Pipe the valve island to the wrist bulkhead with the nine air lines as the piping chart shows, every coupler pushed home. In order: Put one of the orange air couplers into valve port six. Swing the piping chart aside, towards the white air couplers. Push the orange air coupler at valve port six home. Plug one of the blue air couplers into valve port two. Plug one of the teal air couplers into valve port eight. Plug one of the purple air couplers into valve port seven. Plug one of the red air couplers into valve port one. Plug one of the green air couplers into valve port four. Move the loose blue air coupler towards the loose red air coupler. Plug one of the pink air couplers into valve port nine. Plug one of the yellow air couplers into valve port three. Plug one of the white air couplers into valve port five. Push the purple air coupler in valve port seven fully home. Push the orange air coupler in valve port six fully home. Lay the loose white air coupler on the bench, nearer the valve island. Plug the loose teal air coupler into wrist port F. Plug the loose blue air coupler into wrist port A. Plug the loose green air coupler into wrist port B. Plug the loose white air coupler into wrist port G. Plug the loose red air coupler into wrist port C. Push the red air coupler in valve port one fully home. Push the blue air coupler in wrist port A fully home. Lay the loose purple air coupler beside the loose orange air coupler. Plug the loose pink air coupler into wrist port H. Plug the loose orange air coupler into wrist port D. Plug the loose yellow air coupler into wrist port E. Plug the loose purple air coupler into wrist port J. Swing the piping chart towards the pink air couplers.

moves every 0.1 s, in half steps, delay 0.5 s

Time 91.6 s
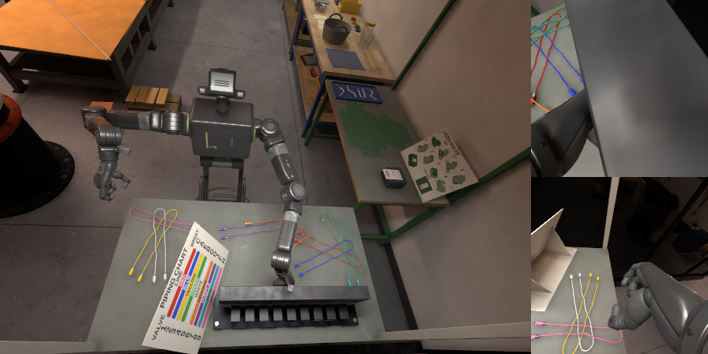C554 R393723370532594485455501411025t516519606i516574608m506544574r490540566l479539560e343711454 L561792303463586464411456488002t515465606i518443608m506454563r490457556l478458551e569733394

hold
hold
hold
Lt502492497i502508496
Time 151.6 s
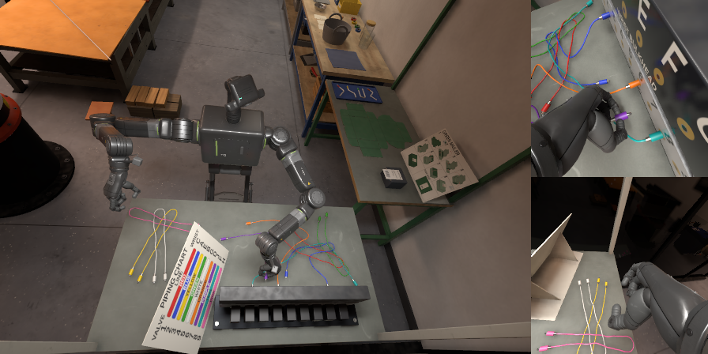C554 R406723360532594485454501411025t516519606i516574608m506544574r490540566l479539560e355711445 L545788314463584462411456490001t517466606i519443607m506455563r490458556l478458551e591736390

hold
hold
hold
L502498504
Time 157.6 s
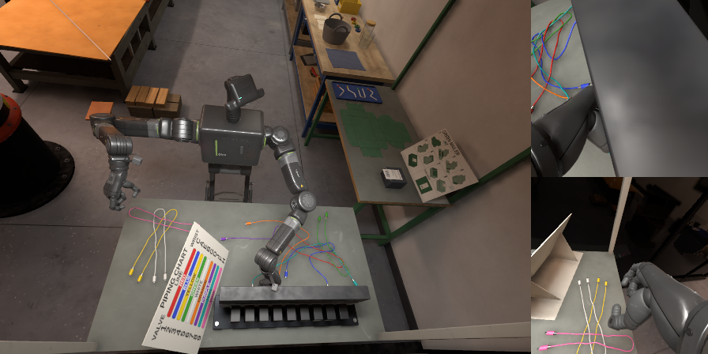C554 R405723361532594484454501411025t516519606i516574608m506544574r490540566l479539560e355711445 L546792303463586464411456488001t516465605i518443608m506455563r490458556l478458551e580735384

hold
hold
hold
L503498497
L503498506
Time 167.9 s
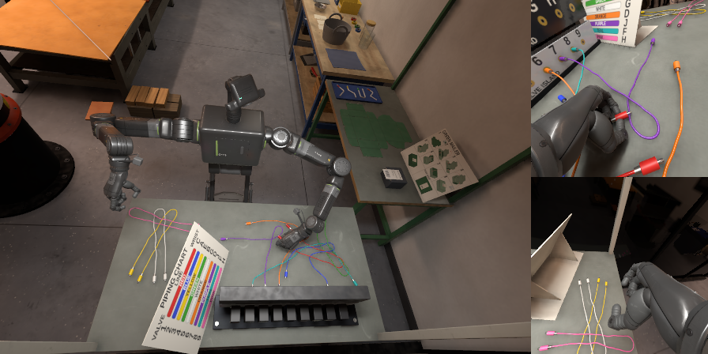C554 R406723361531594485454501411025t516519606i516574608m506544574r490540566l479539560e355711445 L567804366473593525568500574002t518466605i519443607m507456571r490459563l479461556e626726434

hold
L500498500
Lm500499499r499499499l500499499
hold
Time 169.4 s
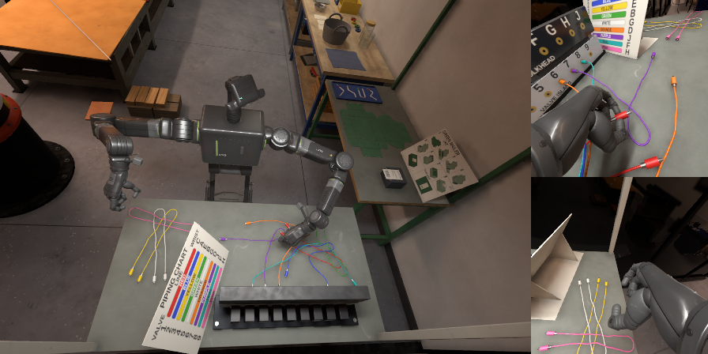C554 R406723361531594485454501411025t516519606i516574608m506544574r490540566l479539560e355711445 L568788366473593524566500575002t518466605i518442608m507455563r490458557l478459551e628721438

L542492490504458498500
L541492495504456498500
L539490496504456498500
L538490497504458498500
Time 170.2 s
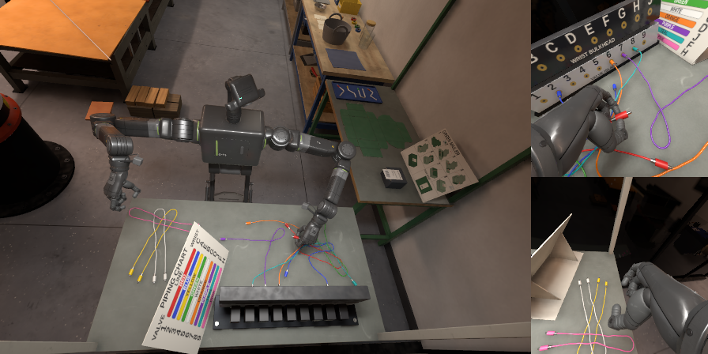C554 R406723361531594485454501411025t516519606i516574608m506544574r490540566l479539560e355711445 L583780360465593511515494599002t518466605i518442608m507455563r490458557l478459551e630715449

L540492502504456501500
L538492503504456501500
L538492503504458501500
L540494502504458501500
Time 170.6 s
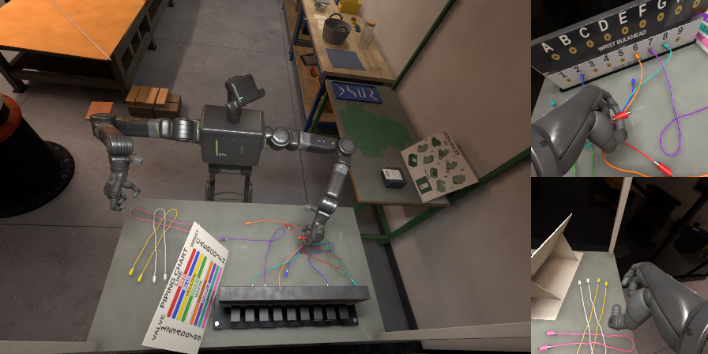C554 R406723361531594485454501411025t516519606i516574608m506544574r490540566l479539560e355711445 L591779360464593503486491599002t518466605i518442608m507455563r490458557l478459551e631713453

L538494497504458501500
L538494495504456501500
L537494493504456501500
L538496492503458503500
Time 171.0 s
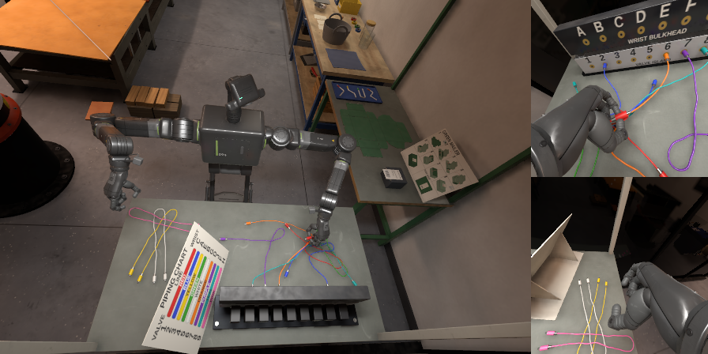C554 R406723361531594485454501411025t516519606i516574608m506544574r490540566l479539560e355711445 L599777360463593495458489590002t518466605i518442608m507455563r490458557l478459551e631711457

L539498488503458503500t499497498i501507496r500499499
L539498482503458503500
L539500476504456504500
L539502471503456503500
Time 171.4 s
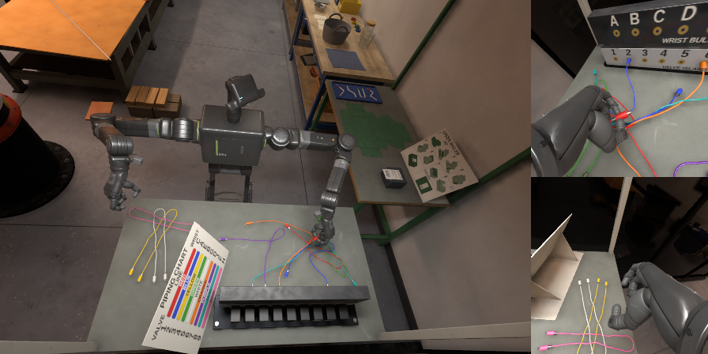C554 R406723361531594485454501411025t516519606i516574608m506544574r490540566l479539560e355711445 L606776360465593486434486574002t518466605i518442608m507455563r490458557l478459551e631710458

L537504461503458503500
L538508451502458504500e495514438
L539512435502458504500
L540516422502458504500
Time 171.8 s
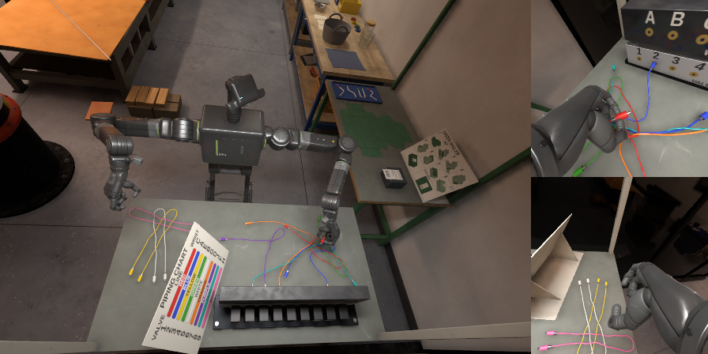C554 R406723361531594484454501411025t516519606i516574608m506544574r490540566l479539560e355711445 L614776357468592478416483551002t517466605i518442608m507455563r490457556l478459551e631711455

L539524413502460504500t500495498i502508495
L534528408500462503500t500494497i502510494
L530530410500468500500t500492496i502511493
L522534416500476500500t501490495i503512492
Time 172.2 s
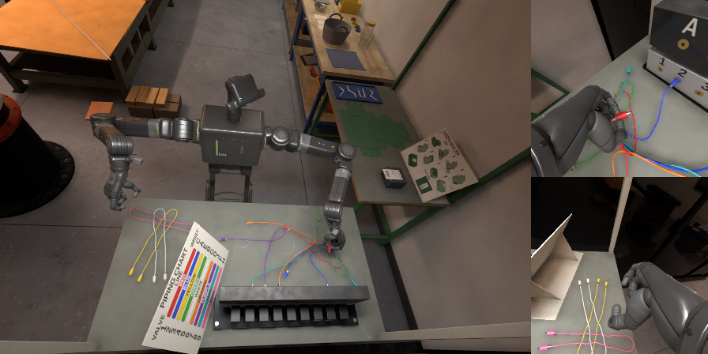C554 R406723361531594485454501411025t516519606i516574608m506544574r490540566l479539560e355711445 L622777349472592471405479525002t517466605i518442608m507455563r490457556l478459551e630715446

L515538426500486500500t501489494i503513491
L508540436t501488494i503514492
L506534450499498499500t501486493i503516491
L502524463
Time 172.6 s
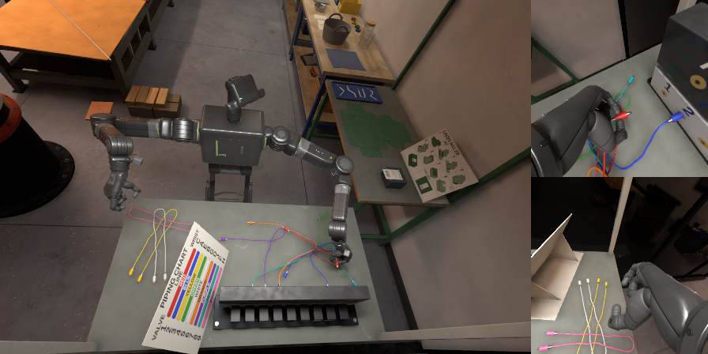C554 R406723361531594485454501411025t516519606i516574608m506544574r490540566l479539560e355711445 L630782331478591465403476499002t517466605i518443607m507455563r490457556l478459551e626719428

L499512480
L500504494t502490495i502512493m500500499l500499500
Lt501495498i500508496
L501498501
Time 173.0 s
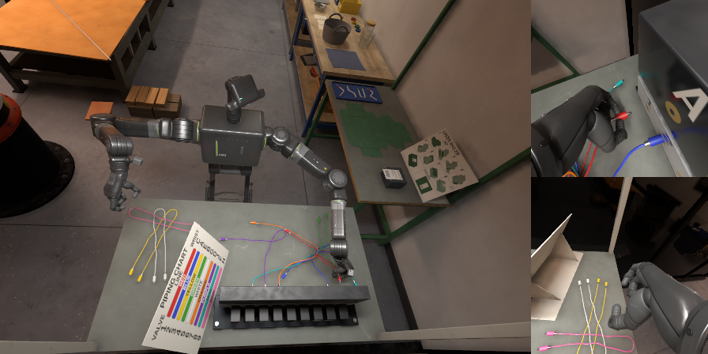C554 R406723360531594485454501411025t516519606i516574608m506544574r490540566l479539560e355711445 L633789317480591464404475490002t517465605i519443607m507455563r490457556l478459551e616725412

hold
Lt501494497i502508495
hold
hold
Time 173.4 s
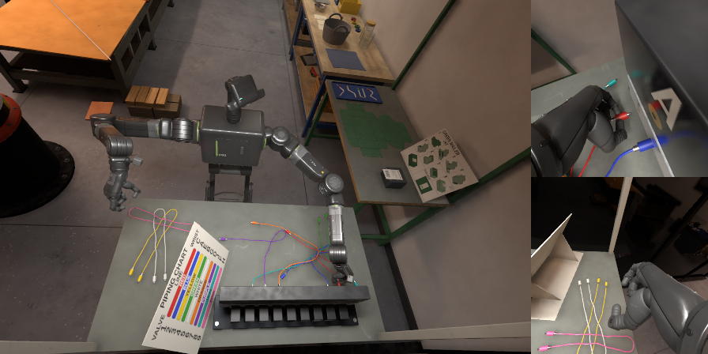C554 R406723360531594485454501411025t516519606i516574608m506544574r490540566l479539560e355711445 L633792313481591463404476490002t517466606i518443608m507455562r490457556l478458550e612727406

hold
L501496493501500501500
L504496484
L504496482
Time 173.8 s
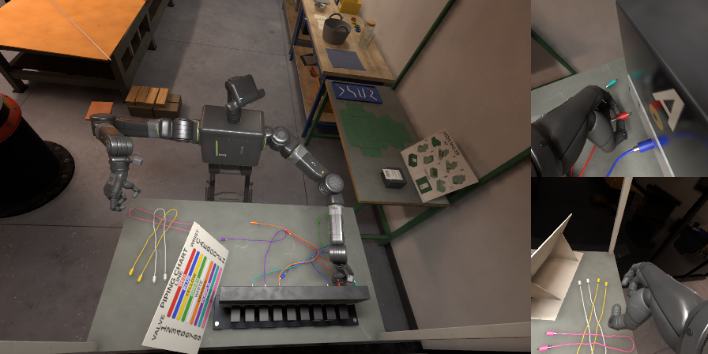C554 R406723361531594485454501411025t516519606i516574608m506544574r490540566l479539560e355711445 L633792313481591463403476490002t517466606i519443608m507455562r490457556l478458550e612727406

L502498483
L502498486
L500498486
L498496487
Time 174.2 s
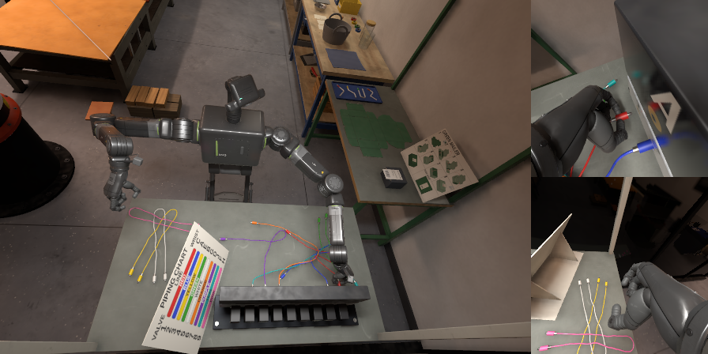C554 R406723361531594485454501411025t516519606i516574608m506544574r490540566l479539560e355711445 L633792313481591463404475490002t517466606i519443608m507455562r490457556l478458550e612727406

L497496486t502492496i501509495
L495496485t502490495i501511494
L492498485t502489495i502512493
L495496485t503487494i503513492
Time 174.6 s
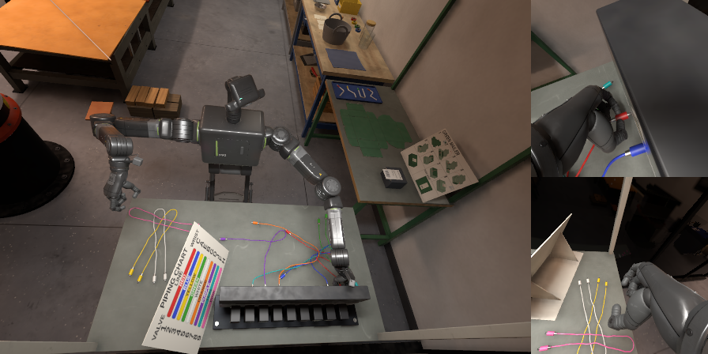C554 R406723361531594485454501411025t516519606i516574608m506544574r490540566l479539560e355711445 L633792309480591464404475490002t517466606i519443608m507455562r490457556l478458551e608727402

L497496486t504486493i503515491
L498498487t505485492i503516490
L500500489
L498502487
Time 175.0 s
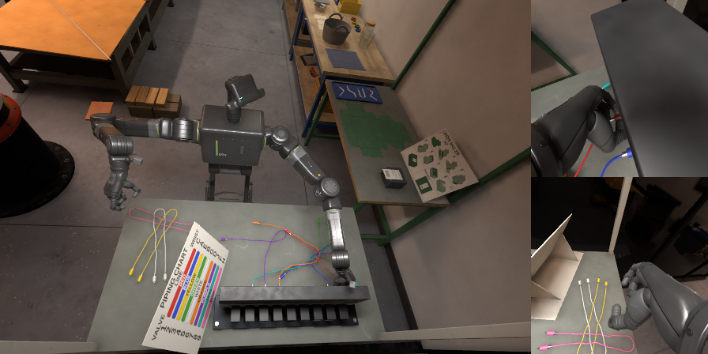C554 R406723361531594484454501411025t516519606i516574608m506544574r490540566l479539560e355711445 L634791308481591464404475489002t516466606i518443608m507455562r490457556l478458550e606728400

L495504487500500500500
L494502486
L495500487
hold
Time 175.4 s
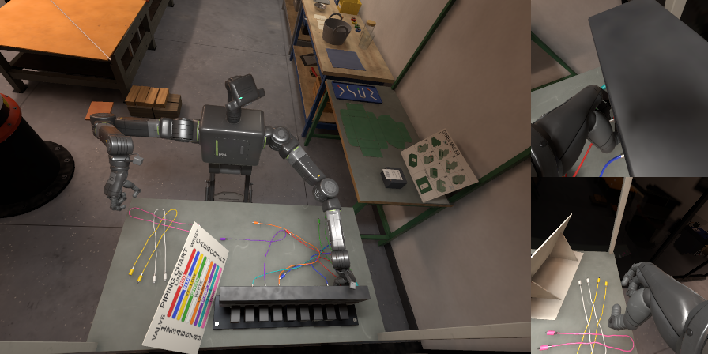C554 R406723361532594484454501411025t516519606i516574608m506544574r490540566l479539560e355711445 L634791308481591464404476489002t514465606i518443608m507455562r490457556l478458550e605728399

L497498492
hold
hold
hold
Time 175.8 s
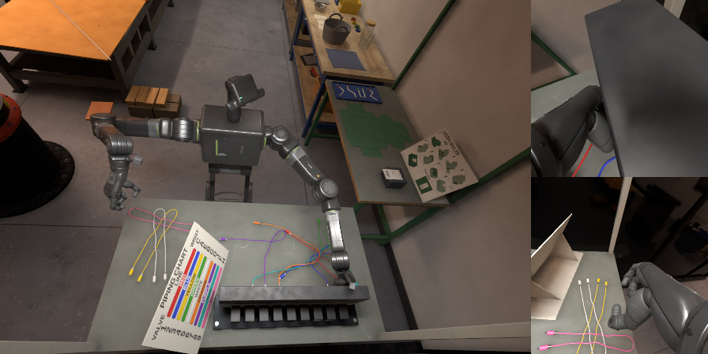C554 R406723361531594484454501411025t516519606i516574608m506544574r490540566l479539560e355711445 L633792307481591464404476489001t515465606i518443608m507455562r490457556l478458550e605728398

L497498489
L497498486
L495498485
hold
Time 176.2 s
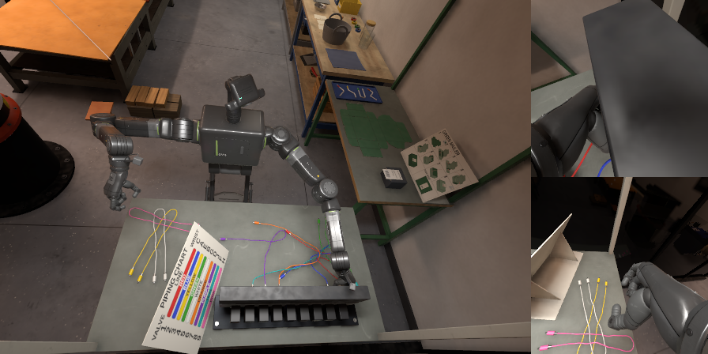C554 R406723361531594484454501411025t516519606i516574608m506544574r490540566l479539560e355711445 L633792307481591464404476489001t515465606i518443608m507455562r490457556l478458550e604728398

hold
Lt506485492i503515490
L497498494
L499498504e516490512
L497498506
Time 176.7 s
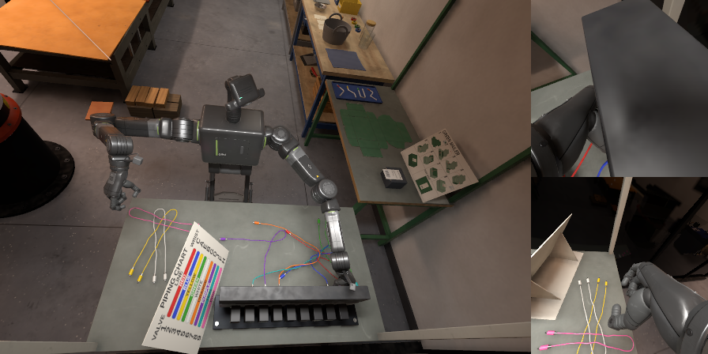C554 R406723361532594484454501411025t516519606i516574608m506544574r490540566l479539560e355711445 L634792307481591464404476489001t515465606i518443608m507455562r490457556l478458550e604728397

hold
hold
hold
hold
L499498504
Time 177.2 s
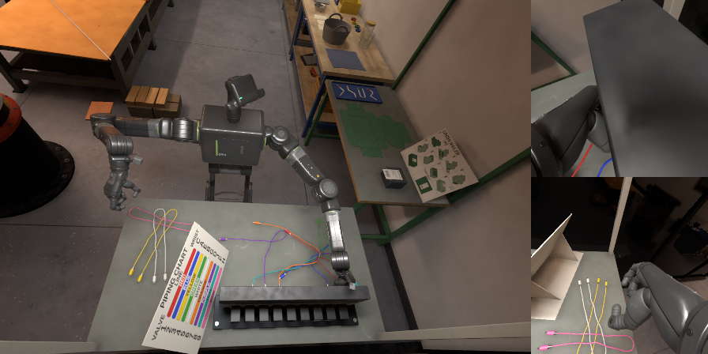C554 R406723361531594485454501411025t516519606i516574608m506544574r490540566l479539560e355711445 L633792307481591464404476489002t516465606i519443608m507455562r490457556l478458550e605727398

hold
L499498507t505485493
hold
hold
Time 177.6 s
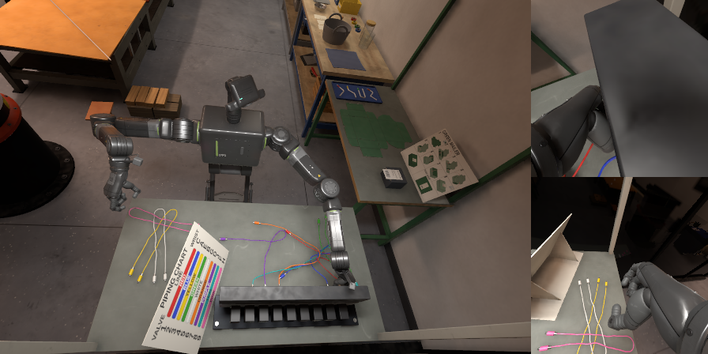C554 R406723360531594485454501411025t516519606i516574608m506544574r490540566l479539560e355711445 L633792307481591464404476489002t517465606i520443608m507455562r490457556l478458550e606727399

hold
hold
L501496501t502492496i501509495
Lt500499500i500501500
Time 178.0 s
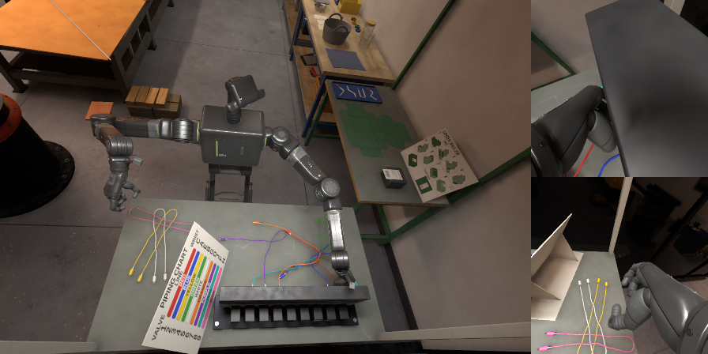C554 R406723360531594485454501411025t516519606i516574608m506544574r490540566l479539560e355711445 L633792307481591464404475490002t518465606i520443608m507455562r490457556l478458550e606727400

Lt500501500i500499500
L500498500t500502500i500499500
Lt500502500i500499499
L501496501t501503501i500498499
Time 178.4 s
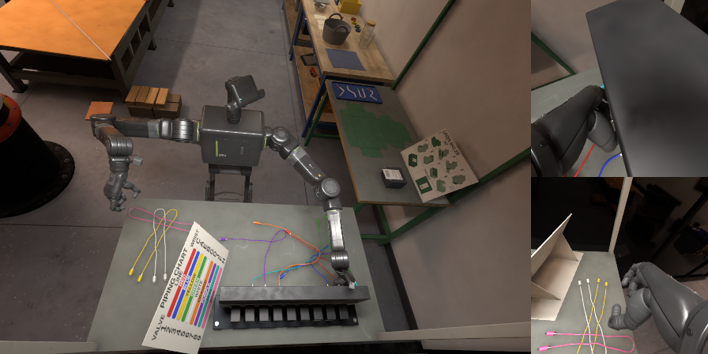C554 R406723360531594485454501411025t516519606i516574608m506544574r490540566l479539560e355711445 L633792307481591464404475490002t519465606i520443608m507455562r490457556l478458550e607727400

L502490504t500507500i499490499m500501504r500501502l500501501
L503484508t499507501i498492500m500501506r500502506l501503503
L505470518500502500500t499503499m500500507r500501505l501503505
L508458529500506497500m500500506l501501506
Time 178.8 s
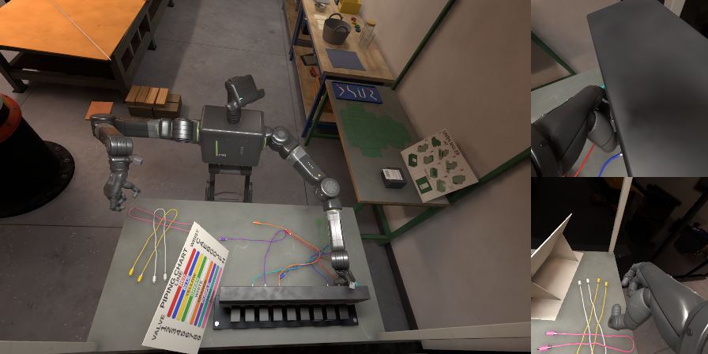C554 R406723361531594485454501411025t516519606i516574608m506544574r490540566l479539560e355711445 L633791307481591464404476489005t518468606i519441609m507455562r490457556l478458550e606727399

L506450547500516494500m500500505r500500502l500500504
L499450562501526490500m500501504r500500502l500500503
L494452574501532487500r500500502
L491456574500534486500r500500502l501500502
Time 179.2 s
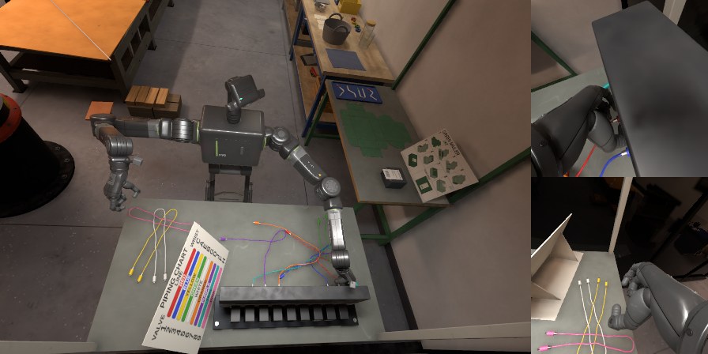C554 R406723360531594485454501411025t516519606i516574608m506544574r490540566l479539560e355711445 L633790308481591464404476489016t518475607i518433608m507456567r490459560l478460553e607726400

L492464561498530490500r500500502
L493474543500522494500
L495486523500512497500r500501501
hold
